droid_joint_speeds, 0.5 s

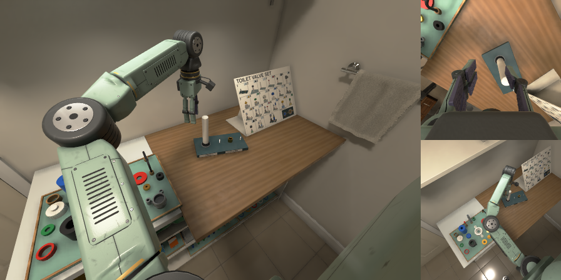R joints -11 112 82 72 72 103 71, 737 -276 1007, 1 0 -100, 69 -72 1, 57. Torso joints 603. Base. Camera 228 -45 1342, 65 -40 -64, -52 -85 0

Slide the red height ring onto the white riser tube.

[-0.67, -0.07, -0.12, 0.58, -0.05, -0.09, -0.14, 0.53, 0.000, 0.000, 0.000, 0.000]
